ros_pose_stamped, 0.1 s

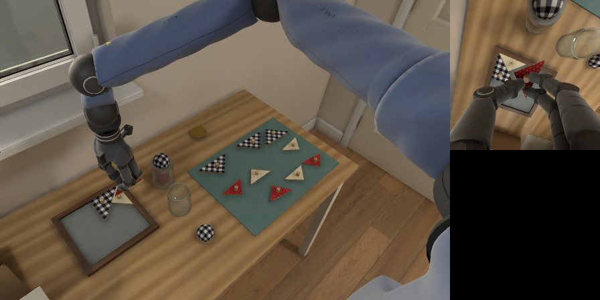R 777 -307 911, -2 0 -100, -100 -2 2, 1, tips 0 -11 177, 15 16 179, -15 9 177. Camera 266 100 1691, 29 -63 -72, -88 -47 6
pose: {position: {x: 0.7765, y: -0.3074, z: 0.9107}, orientation: {x: 0.714, y: -0.700, z: -0.007, w: 0.004}}
gripper: {position: 0.0011}
thumb: {thumb_x: 0.0000, thumb_y: -0.0114, thumb_z: 0.1768}
index: {index_x: 0.0152, index_y: 0.0157, index_z: 0.1785}
middle: {middle_x: -0.0152, middle_y: 0.0087, middle_z: 0.1771}

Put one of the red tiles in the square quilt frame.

pose: {position: {x: 0.7943, y: -0.2836, z: 0.8631}, orientation: {x: 0.711, y: -0.703, z: -0.003, w: 0.000}}
gripper: {position: 0.0000}
thumb: {thumb_x: 0.0000, thumb_y: -0.0070, thumb_z: 0.1752}
index: {index_x: 0.0152, index_y: 0.0096, index_z: 0.1774}
middle: {middle_x: -0.0152, middle_y: 0.0092, middle_z: 0.1775}
